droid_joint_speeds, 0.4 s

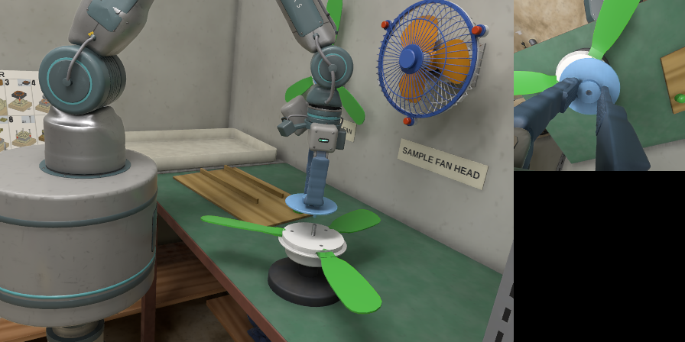R joints 25 25 119 1 36 -1, 450 -194 181, 0 1 -100, 41 91 1, 34. Torso joints 255. Camera 34 -916 481, 36 88 -31, 93 -34 10

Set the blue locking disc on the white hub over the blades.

[0.10, 0.10, -0.05, 0.01, -0.05, -0.32, 0.68, 0.000]
